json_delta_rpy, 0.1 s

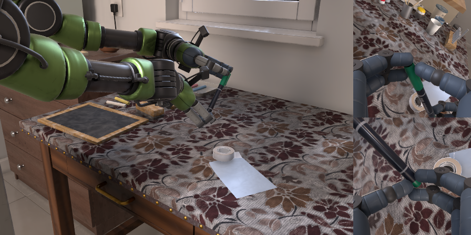R 405 -193 92, 70 -17 -70, -48 -83 -28, 0, tips 0 -8 128, 12 12 132, -12 2 127. L 492 -201 184, 26 -91 -33, -87 -36 32, 4, tips 0 11 128, 12 -7 130, -12 -12 130. Camera -262 -691 418, 69 62 -37, 66 -75 -1

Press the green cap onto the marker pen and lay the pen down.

{"left": {"position": {"x": -1.3, "y": -1.4, "z": -2.5}, "rotation": {"roll": 0.5, "pitch": 0.3, "yaw": -0.6}, "grip": 0.00}}
